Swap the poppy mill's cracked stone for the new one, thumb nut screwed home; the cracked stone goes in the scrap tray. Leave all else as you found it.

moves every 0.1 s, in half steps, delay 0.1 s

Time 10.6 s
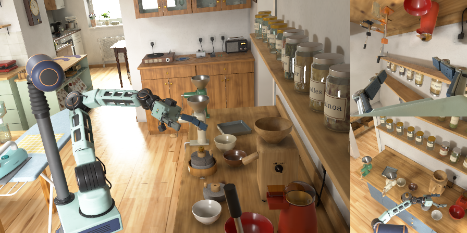C522 R499628531563520425566537565138e374622618

hold
E500510
E500533
E500559
E501572
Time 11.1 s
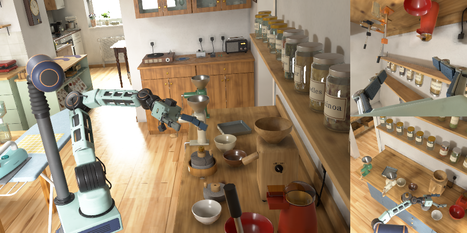C522 R499628531563520425566537565138e374622618

E501562
hold
hold
hold
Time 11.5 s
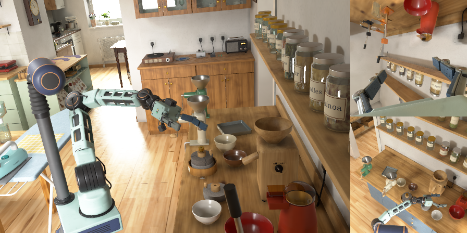C522 R499628531563520425566537565138e374622618

hold
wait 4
B501503500
B502507500
B503510500
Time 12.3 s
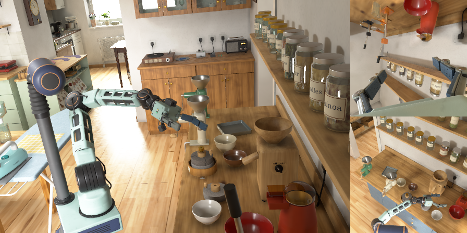C522 R499628532563520425566537565138e374622618

B504513500
B505517500
B506521500
B507523500
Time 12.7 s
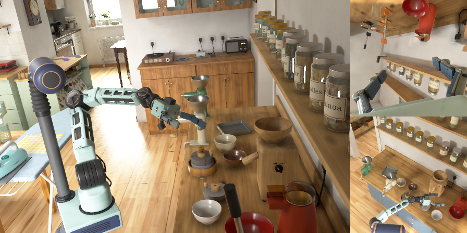C522 R498628537563520425566537565138e373622624

B508526500
B508529500
B509531500
B510532500
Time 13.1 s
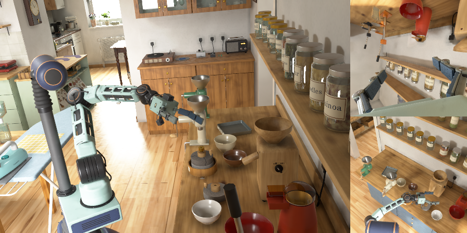C522 R496628549563520425566537565138e371622635

B511534500
B511536500
B511538500
B511539500
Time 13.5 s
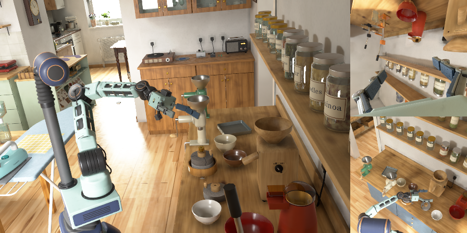C522 R493628564563520425566537565138e368622650

B512540500
B512539500
B511539500
B511538500
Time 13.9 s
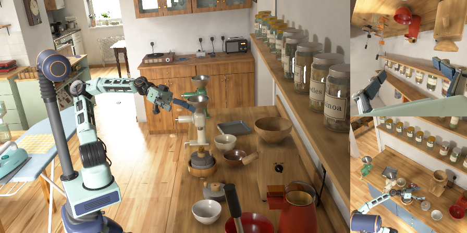C522 R490628582563520425566537565138e365622668

B511538500
B511536500
B511535500
B510534501
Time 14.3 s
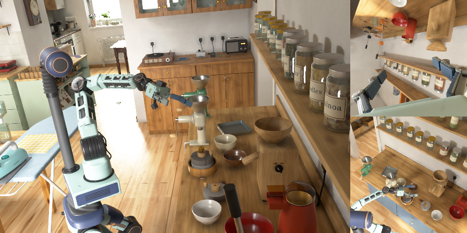C522 R487628599563520425566537565138e362622685

B509532501
B508529500
B508527499
B508524500
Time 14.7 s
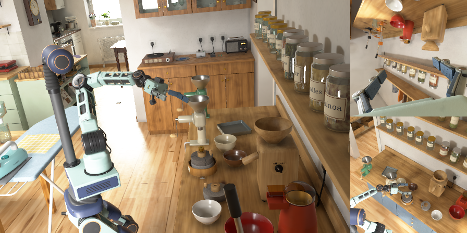C522 R485628613563520425566537565138e360622699

B507521500
B505518500
B504515500
B503511500
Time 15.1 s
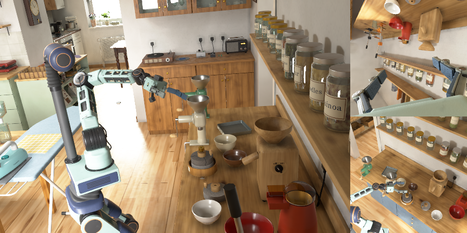C522 R483628623563520425566537565138e358622709

B503508500
hold
hold
hold
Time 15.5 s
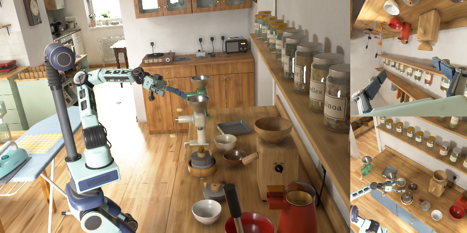C522 R483628627563520425566537565138e358622713

hold
hold
R502504501508502493500
R504508502519506485494
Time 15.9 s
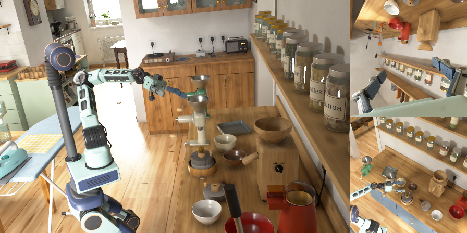C522 R483628626563520425566537565138e358622712

R506516501537510474500
R511524501553516465489
R511530501564522457500
R513532505569528453483
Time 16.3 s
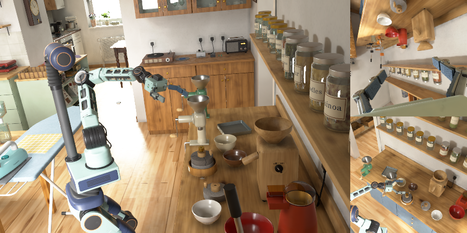C522 R484631627561528426576506565138e360621712

R513532505570532451500e536502508
R514532503569534453485
R513532505568538455500
R512532504568542455495
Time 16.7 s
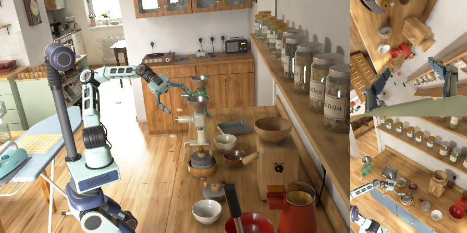C522 R487638628557543431579450534116e367620713

R513532505566546454500
R514532503564548457494
R514532503562550461500e555510507
R513532505562554461494e558514506
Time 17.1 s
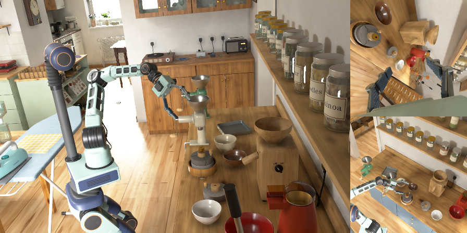C522 R490645628552558437558422477106e377622714

R513532505561556463500e557514504
R512532504561560463495
R512532502557562465500
R512532504556564469494
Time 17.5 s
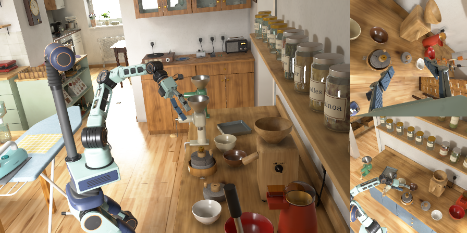C522 R492652629545571446514434426095e390625715

R512532504554568472500
R512532502551570473494e567520490
R513534505550574475500e567522489
R513532505548574478495e563518484
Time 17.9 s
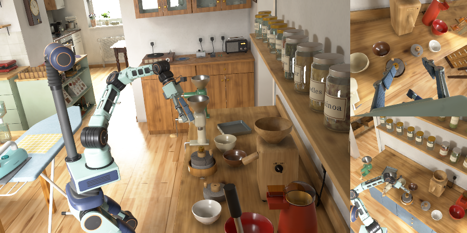C522 R495658630537581455460470413084e404629714

R512532504544576481500e559514479
R512532504543578483495e557516478
R512532504543582484500e556516476
R512532502539582487494e555516473
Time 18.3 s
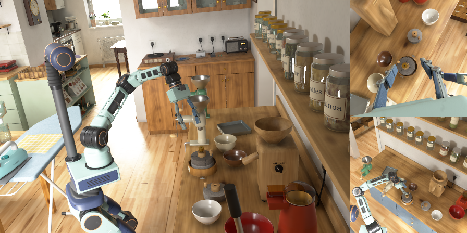C522 R498665631527590466416506447074e417633710

R514532503538584489500e555518470
R513530505534584491494e550516470
R512532504532586495500e549516468
R512532504530586498495
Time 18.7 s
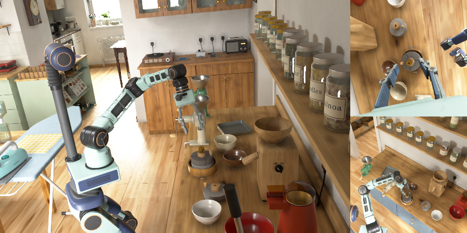C522 R501672632517596478402520510063e429637704

R512532504527586501500e534494462
R512530504525588504496e520474459
R511526506522584505500e514466457
R511524506518574505500e515478463
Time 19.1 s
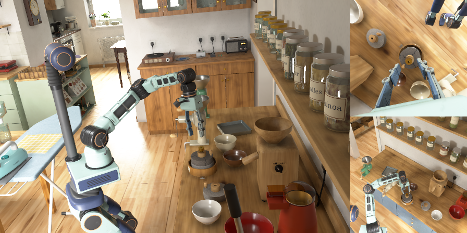C522 R503679633506599491430511570054e437636696

R507518504511554506500e511484472
R504512500507534504500e504484480
R502502501504516502500e499488490
R500500500500504500497
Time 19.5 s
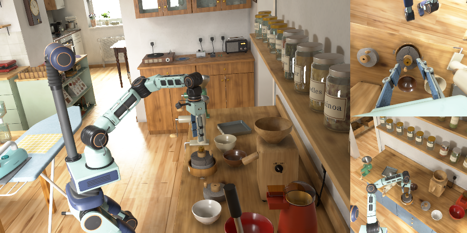C522 R505683634500600500464500593054e439632689

R500500500500500500497
R500500500
hold
hold
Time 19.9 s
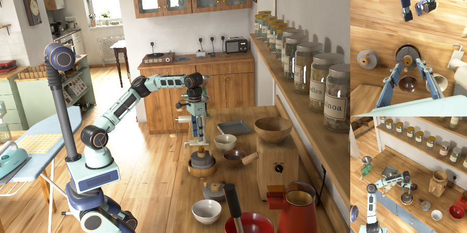C522 R505683634499600500467500594051e439631689

R503510499498508499500
R507520499498522499500
R510536499500538500497
R513546498500546500494
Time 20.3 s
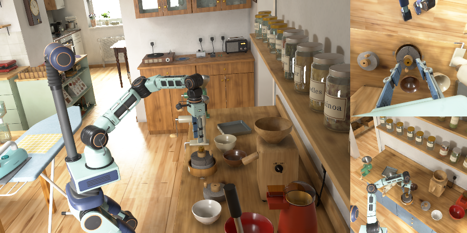C522 R506685634500600499474500596051e439633690

R511546497500536500500
R507540499501520498497e513526505
R503534499
R501528498500502500460
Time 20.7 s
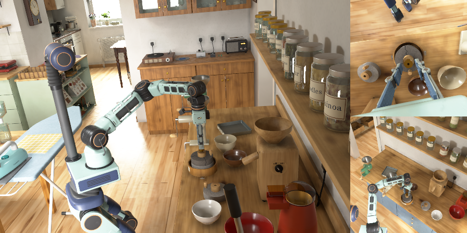C522 R508695633500600500499500600042e442638691

R500516500500500500460
R500506500500500500464
hold
hold
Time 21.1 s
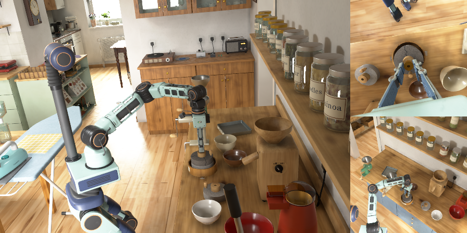C522 R508698633500600500500500600029e443640691

hold
R500500500500452500500
R500500500500406500500e491478495
R500500500500388500500
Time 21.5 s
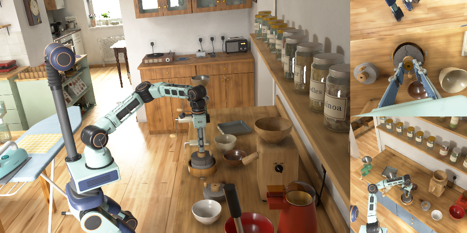C522 R508698633500600500487500599029e442639691

R500500500500388500500
R500500500500388500500e488470489
R500500500502386501500
R500500500502386501500e488470484
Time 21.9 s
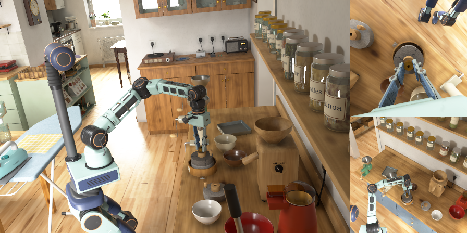C522 R508698633500600500418500558027e440633689

R500500500500388500500
R500500500502390501500e489470483
R500500500502388501500
R500500500500388500500
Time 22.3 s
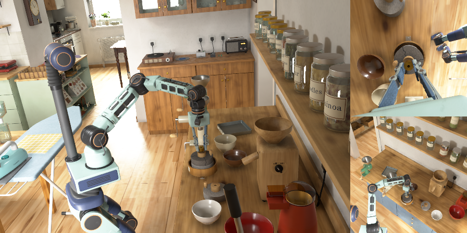C522 R508698633500600500403500477027e437626686

R500498500502388501500e488472475
R500498500502390501500
R500498500500390500500
R500498500500386500500e488472471
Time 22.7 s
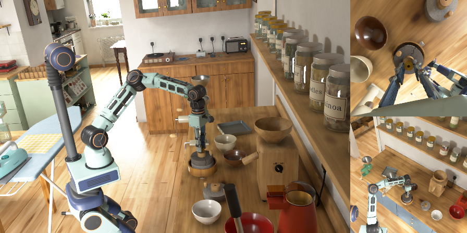C522 R508698633500600500451500413027e434619681

R500498500500388500500
R500498500500390500500
R500498500500390500500e492478473
R500498500500390500500
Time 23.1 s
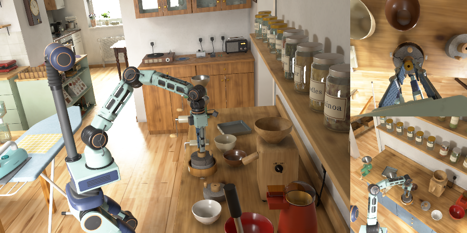C522 R508698633500600500534500406027e431613674

R500498500500388500500
R500498500500386500500e493482471
R500498500500388500500
R500498500500390500500
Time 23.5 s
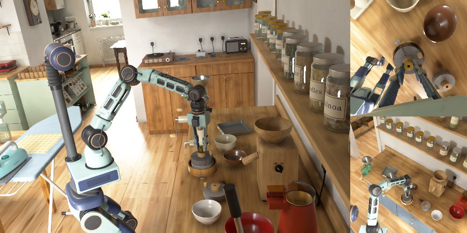C522 R508698633500600500593500462027e430609668

R500498500500388500500
R500498500500388500500e495490475
R500498500500396500511
R502498501500432500500
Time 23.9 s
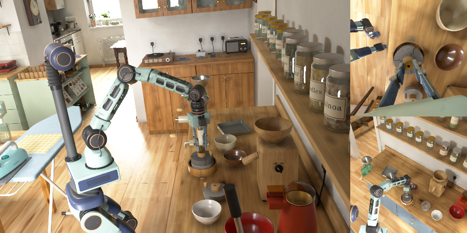C522 R508698633500600500591500542027e428606661

hold
hold
hold
hold
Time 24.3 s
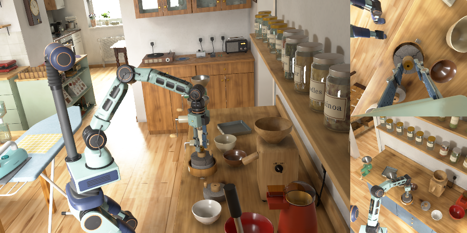C522 R508698633500600500574500567038e428605659

R500500500500546500500
R498500499500592500500
R499500502500610500500e508514532
R500502500500612500500
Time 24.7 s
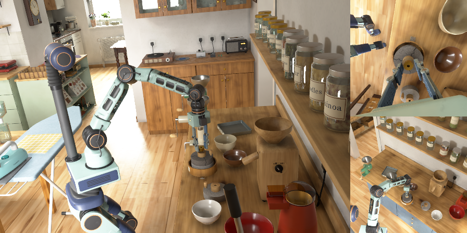C522 R508698633500600500596500529038e428605661

R502502501500612500500
R498500499500612500500e511518531
R499500502500612500500
R499500502500614500500
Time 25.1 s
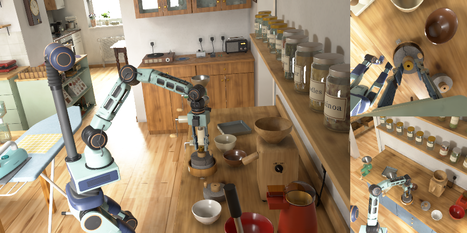C522 R508698633500600500586500449038e429609668

R501500498500612500500e513524530
R500500500502610501500
R502502501500612500500
R499500497499614502500e515528531
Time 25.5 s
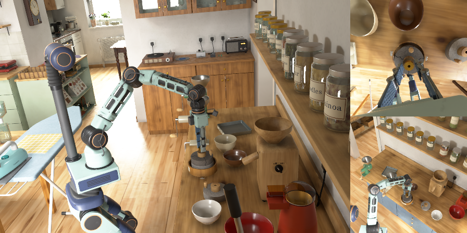C522 R508698634500600500519500402038e432613675

R500500500500610500500
R502502501500612500500e513532530
R498500499500612500500
R500500500500614500500e514534525
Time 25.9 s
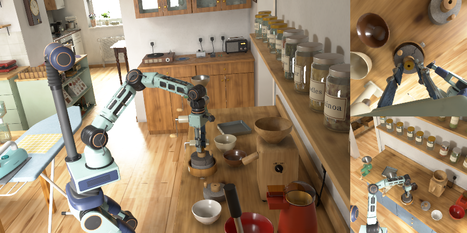C522 R508698633500600500440500420038e434619681

R500500500500612500500
R500502500500612500500
R500502500500610500500e515532519
R498500499500612500500
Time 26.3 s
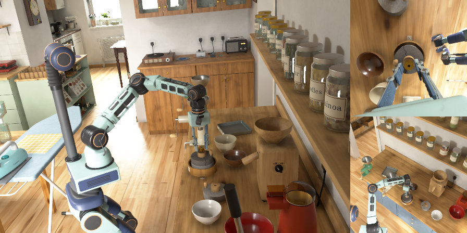C522 R508698633500600500400500492038e437626686

R500500500500610500500e514534517
R500500500500612500500
R500502500500610500500e514534512
R500502500500612500500
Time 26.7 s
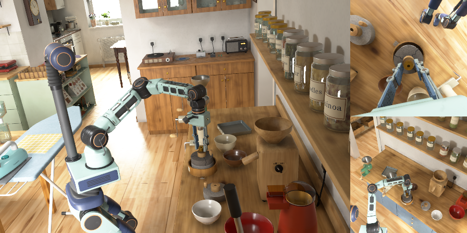C522 R508698633500600500427500569038e440633689

R500502500500612500500e513530509
R500500500500604500500
R500500500500564500500
hold
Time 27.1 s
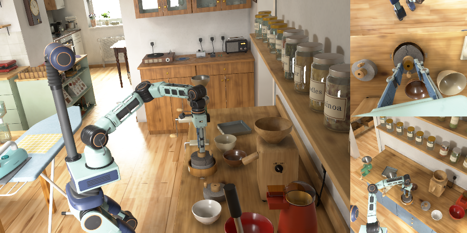C522 R508698633500600500495500600038e443639691

R500500500500504500500
R500500500500500500462
hold
hold
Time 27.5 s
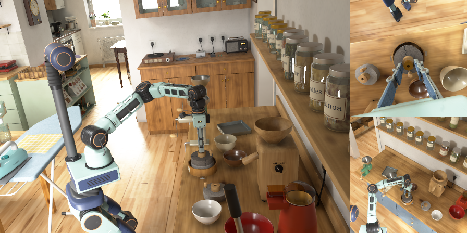C522 R508698633500600500500500600035e443640692

hold
hold
hold
hold
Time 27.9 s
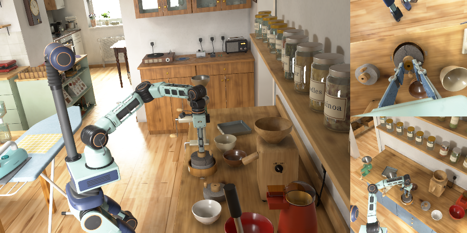C522 R508698633500600500500500600028e443640692

hold
R500500500500454500500e497494496
R500500500500406500500
R500500500500388500500e489472492
R500500500502390501500
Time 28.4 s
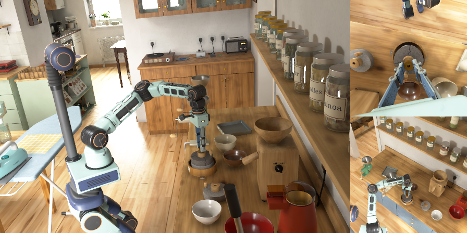C522 R508698633500600500457500590028e442638691

R500500500502390501500e491470488
R500500500500386500500
R500500500500388500500e488470484
R500498500502390501500
